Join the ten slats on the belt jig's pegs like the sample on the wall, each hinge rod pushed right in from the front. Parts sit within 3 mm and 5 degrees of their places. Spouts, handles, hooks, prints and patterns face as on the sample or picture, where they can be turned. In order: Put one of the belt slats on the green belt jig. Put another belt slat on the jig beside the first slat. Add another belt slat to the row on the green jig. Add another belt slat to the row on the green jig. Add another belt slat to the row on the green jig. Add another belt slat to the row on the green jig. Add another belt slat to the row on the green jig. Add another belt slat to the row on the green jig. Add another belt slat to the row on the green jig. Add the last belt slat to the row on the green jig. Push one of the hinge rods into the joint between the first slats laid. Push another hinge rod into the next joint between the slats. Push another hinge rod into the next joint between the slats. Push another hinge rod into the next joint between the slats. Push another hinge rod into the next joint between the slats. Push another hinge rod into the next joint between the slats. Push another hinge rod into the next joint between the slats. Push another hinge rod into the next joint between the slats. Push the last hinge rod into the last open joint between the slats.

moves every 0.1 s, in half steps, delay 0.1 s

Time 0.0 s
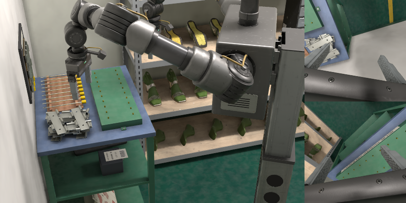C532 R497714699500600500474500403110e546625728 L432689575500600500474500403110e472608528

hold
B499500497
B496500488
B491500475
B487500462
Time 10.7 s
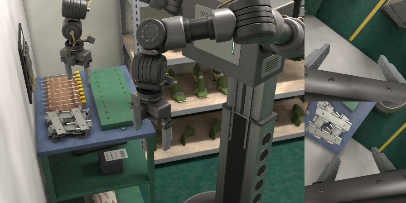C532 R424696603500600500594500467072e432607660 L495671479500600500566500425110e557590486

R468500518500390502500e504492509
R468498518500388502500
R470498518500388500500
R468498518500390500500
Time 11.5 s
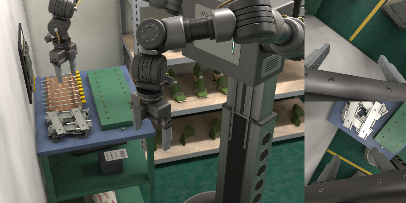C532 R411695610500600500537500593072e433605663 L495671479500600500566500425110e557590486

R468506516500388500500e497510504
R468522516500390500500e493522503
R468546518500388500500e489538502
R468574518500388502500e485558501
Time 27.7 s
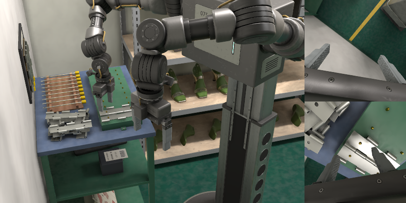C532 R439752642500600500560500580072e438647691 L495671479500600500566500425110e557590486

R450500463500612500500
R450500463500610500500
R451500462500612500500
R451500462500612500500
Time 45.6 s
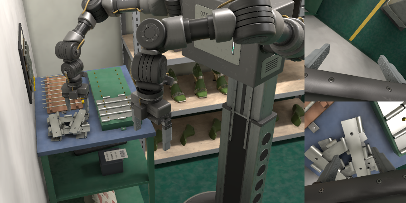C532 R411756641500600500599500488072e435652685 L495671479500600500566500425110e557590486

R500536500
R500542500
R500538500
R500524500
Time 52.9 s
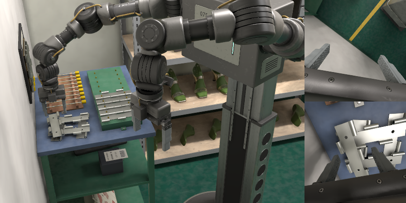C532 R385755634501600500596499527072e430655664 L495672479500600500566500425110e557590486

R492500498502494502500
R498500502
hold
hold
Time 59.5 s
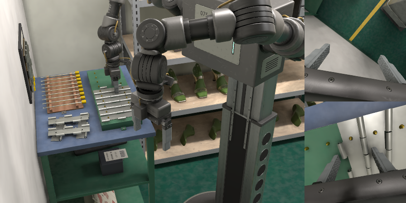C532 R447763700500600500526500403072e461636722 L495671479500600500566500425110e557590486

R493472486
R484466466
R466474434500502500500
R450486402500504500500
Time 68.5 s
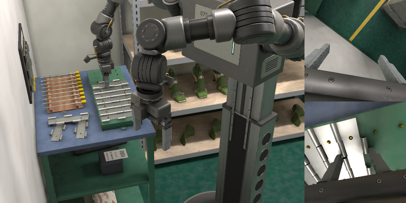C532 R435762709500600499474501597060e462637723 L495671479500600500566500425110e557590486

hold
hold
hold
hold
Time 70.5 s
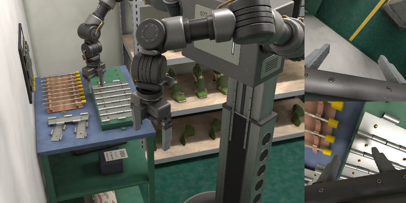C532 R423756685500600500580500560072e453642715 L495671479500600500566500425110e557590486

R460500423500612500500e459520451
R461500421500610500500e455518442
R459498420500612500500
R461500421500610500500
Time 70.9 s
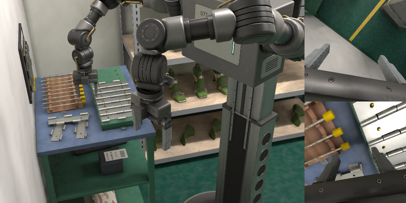C532 R415756669500600500599500488072e445646704 L495671479500600500566500425110e557590486

R461500421500612500500
R460500423500612500500
R460500423500610500500
R464500427500604500500
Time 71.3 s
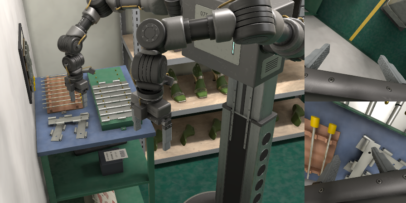C532 R407756653500600500564500423072e438651692 L495671479500600500566500425110e557590486

R468502436500588500500
R478506457500562500500
R489510475500536500500
R496508491500516500500
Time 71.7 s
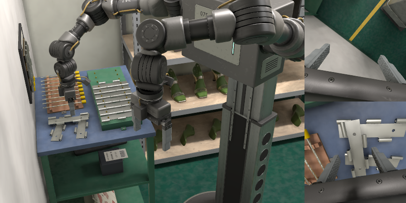C532 R403757644500600500524500403072e436654684 L495671479500600500566500425110e557590486

R498504498
hold
hold
hold
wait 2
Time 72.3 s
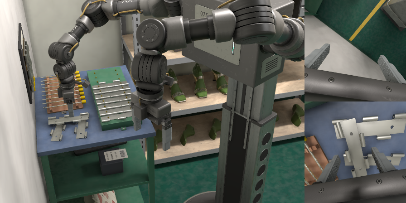C532 R402758643500600500520500402072e435656682 L495671479500600500566500425110e557590486

R500500502
hold
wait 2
R502502500
R502510500
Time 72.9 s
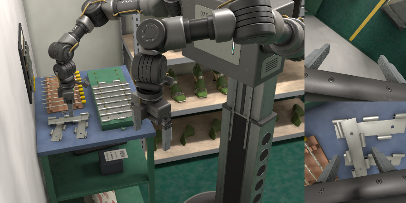C532 R402758643500600500521500402072e435656682 L495671479500600500566500425110e557590486

R500524500e498506489
R500536500
R500540500
R502538500
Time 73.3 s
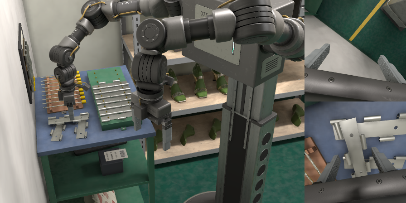C532 R402763643500600500521500402072e435657680 L495671479500600500566500425110e557590486

R500526500
R500512500
hold
R500500500
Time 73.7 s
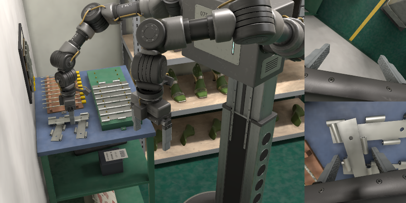C532 R402768643500600500521500402072e435660678 L495671479500600500566500425110e557590486

R500500500500500502476
hold
R500500500500500500500
hold
hold
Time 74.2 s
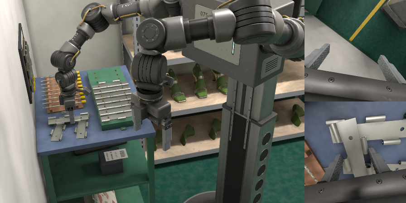C532 R402768643500600500521500402060e435660679 L495671479500600500566500425110e557590486

hold
R502492500
R502480500
R500456502500498500500
R503440507500492500500
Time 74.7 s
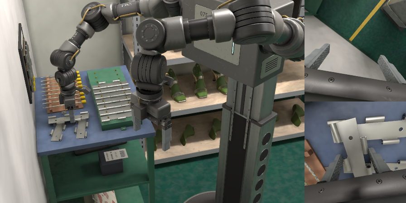C532 R402766643500600500521500402060e435660679 L495671479500600500566500425110e557590486

R511442525500472500500
R520460545500448500500
R527480569500422500500
R532492584500402500500
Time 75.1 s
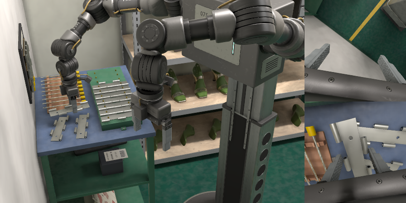C532 R405757649500600500544500410060e437653687 L495671479500600500566500425110e557590486

R536498593500392500500e533468570
R538498595500390500500
R538498593500390500500
R538498593500390500500
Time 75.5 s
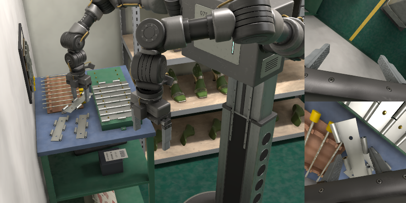C532 R411756668500600500593500463060e443648700 L495671479500600500566500425110e557590486

R539498591500390500500
R537498591500390502500
R536498593500388502500
R538498595500390500500
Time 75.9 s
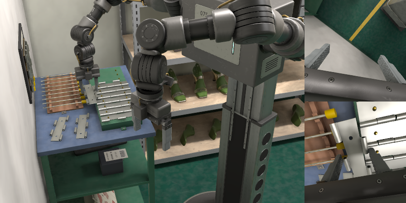C532 R419757689500600500589500546060e453642715 L495671479500600500566500425110e557590485

R538496593500388500500
R537496591500390500500
R538498593500388500500e538478534
R537498589500392500500e535480529
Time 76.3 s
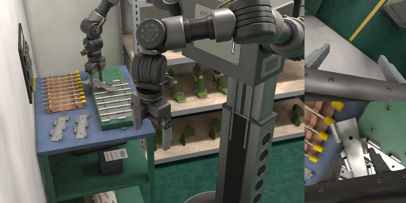C532 R427757707500600500532500595060e461637722 L495671479500600500566500425110e557590486

R533498580500404500500e530484524
R526500564500424500500e519488518
R517506538500452500500
R509508518500476500500
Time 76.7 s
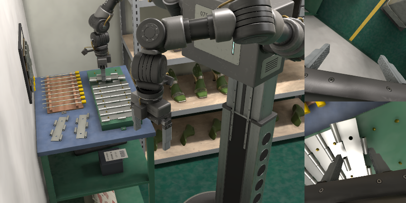C532 R432757720500600500482500598060e465635726 L495671479500600500566500425110e557590486

R503508505
R500502500500498500500
hold
R502498500
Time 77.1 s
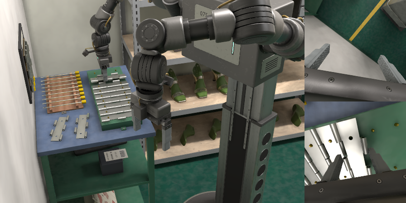C532 R432759721500600500475500597060e465635725 L495671479500600500566500425110e557590486

hold
hold
R500498498500498498500
hold
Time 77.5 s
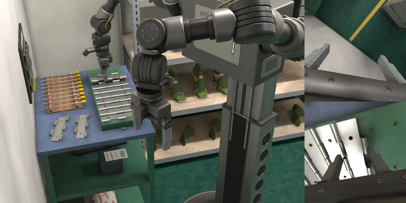C532 R432759721500600500475500597060e464635725 L495671479500600500566500425110e557590486

hold
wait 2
R500502500
R500506500
R500512500
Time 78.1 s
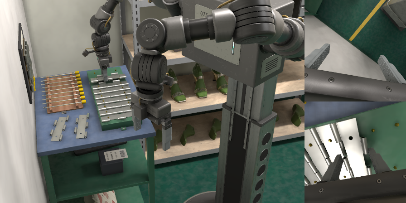C532 R432759721500600500474500597060e464636725 L495671479500600500566500425110e557590486

R502514500
R502514500
R502508500
R502508500
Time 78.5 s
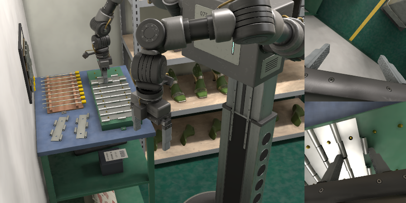C532 R432762721500600499474501597060e463637724 L495671479500600500566500425110e557590486

hold
hold
R502508500502500500512
hold
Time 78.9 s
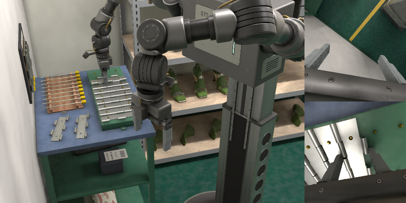C532 R432762721500600499474501597060e462637724 L496671479500600500566500425110e557590486

R502506502502500498500
hold
R498500500
hold
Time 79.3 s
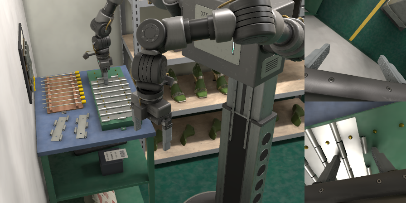C532 R432763721500600500474501597072e462637723 L495671479500600500566500425110e557590486

hold
hold
hold
hold
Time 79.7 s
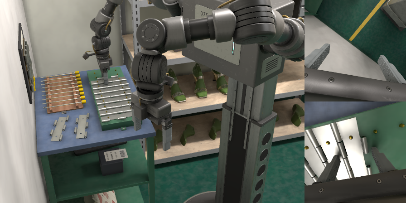C532 R432763721500600500474500597072e462637723 L495671479500600500566500425110e557590486

R500494500
R500484498
R499472485500494500500
R495466464500484500500
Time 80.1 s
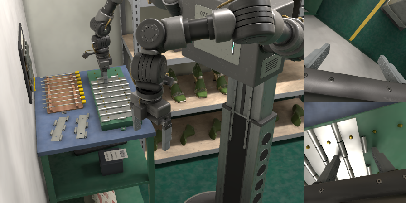C532 R432761721500600500474500597072e463637724 L495671479500600500566500425110e557590486

R486474428500468500500
R479488394500454500500
R472498366500444500500
R470500357500440500500
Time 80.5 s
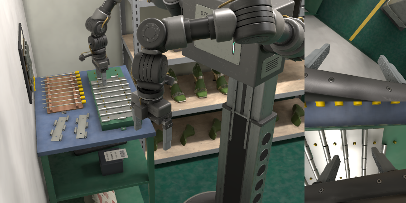C532 R429756705500600500452500588072e462636723 L496671479500600500566500425110e557590486

R469500351500436500500
R470500353500438500500
R471500351500436500500e436538422
R471500351500436500500e433530409
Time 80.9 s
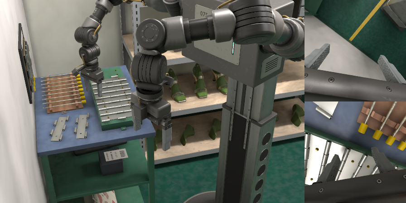C532 R423757676500600500420500560072e452643713 L495671479500600500566500425110e557590486

R469498351500436500500e435528399
R470500355500438500500
R473502360500442500500
R476506375500448500500
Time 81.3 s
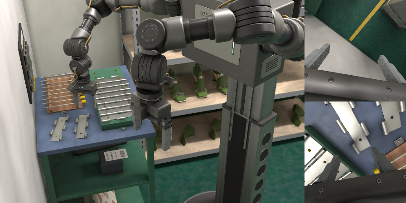C532 R417757646500600500402500519072e439649694 L495671479500600500566500425110e557590486

R484516407500460500500
R489524441500474500500
R495522475
R497514493
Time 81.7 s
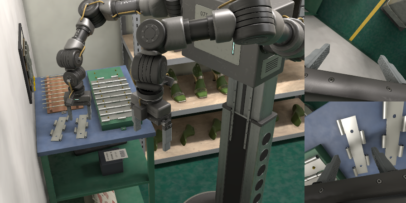C532 R414760629500600500400500494072e433655675 L495671479500600500566500425110e557590486

hold
hold
hold
R502500500500498500500
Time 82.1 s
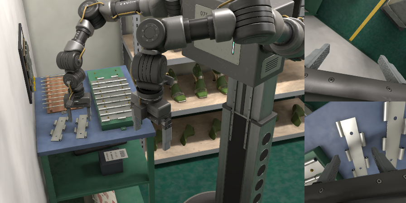C532 R414761629500600500400500494072e433655675 L495671479500600500566500425110e557590486

hold
R500500500
hold
R500500500
R500504500
R500516500
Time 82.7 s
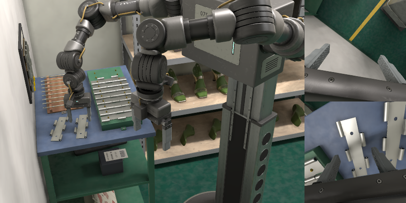C532 R414761629500600500400500493072e433655674 L495671479500600500566500425110e557590486

R500532500
R500540500
R500542500
R500532498
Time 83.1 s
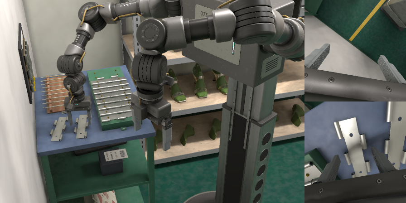C532 R414768629500600500400500493072e433659672 L495671479500600500566500425110e557590486

R502518500
R500506500
hold
hold
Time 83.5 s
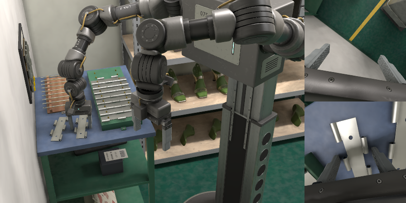C532 R414771629500600500400500493072e433661671 L495671479500600500566500425110e557590486

R500500500500500500483
hold
hold
hold
hold
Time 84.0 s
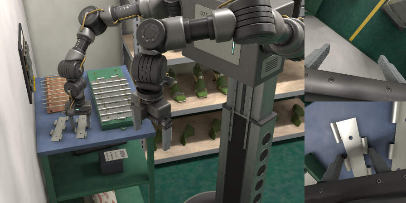C532 R414771629500600500400500494060e433661671 L495671479500600500566500425110e557590486

hold
R502498500500500500494
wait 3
R500490500
R500478500
R499454504500502500500
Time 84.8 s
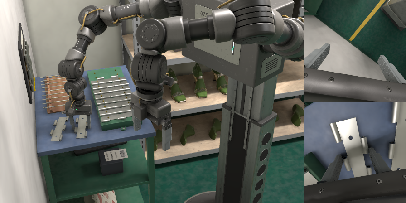C532 R414770629500600500400500493060e433661671 L495671479500600500566500425110e557590486

R502434513500506500500
R509432538500516500500
R512444572500526500500
R517470607500540500500
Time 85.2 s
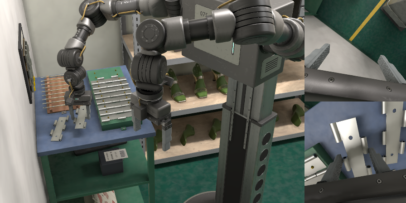C532 R415759634500600500400500501060e434654678 L495671479500600500566500425110e557590486

R520488633500550500500
R523498647500556500500
R523498649500556500500
R525498650500556500500
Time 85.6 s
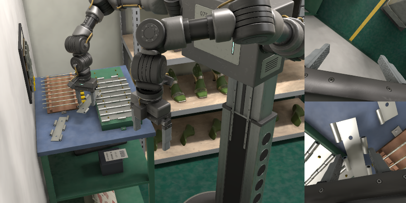C532 R419757664500600500408500539060e445647704 L495671479500600500566500425110e557590486

R523496647500556500500
R523496647502556498500
R523498649502558498500
R523500647502556500500
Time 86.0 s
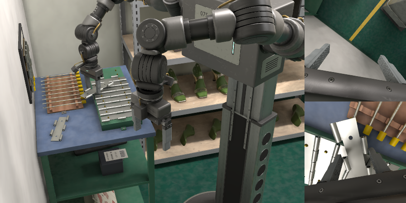C532 R423756690500600500426500568060e454642715 L495671479500600500566500425110e557590486

R523498649502556500500
R523496647500554500500e540476535 Le500500500
R521496637500552500500e531486527
R517500607500542500500
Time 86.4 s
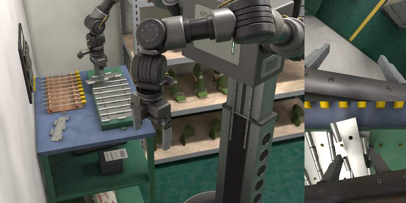C532 R427756719500600500457501590060e462636723 L495671479500600500566500425110e557590486

R513504576502528500500
R507508538502514500500
R503508515
R502506500
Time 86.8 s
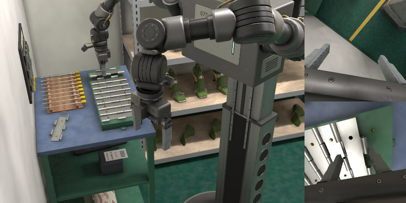C532 R429758733500600500474500597060e464636725 L495671479500600500566500425110e557590486

hold
hold
hold
R500500500
R500502500
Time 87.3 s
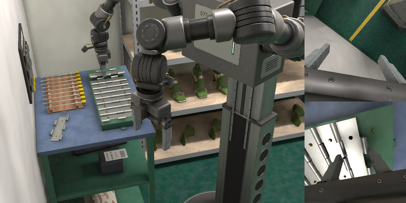C532 R429759733500600500474500597060e464636725 L495671479500600500566500425110e557590486

R500506500
R502510500
R502514498
R502514498
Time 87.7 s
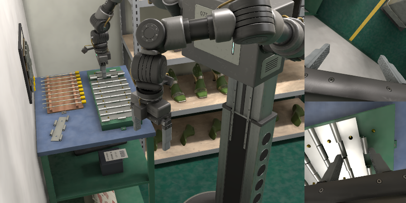C532 R429761733500600500474500597060e463637724 L495671479500600500566500425110e557590486

R500510498
R502506500
hold
hold
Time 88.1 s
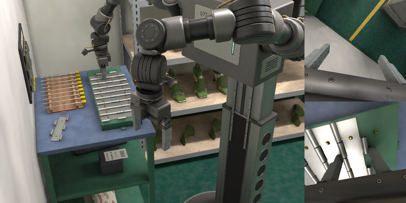C532 R429763733500600500474500597060e461639723 L495671479500600500566500425110e557590486

R502500500500502500512
hold
R502500500500500500500
hold
R498498500
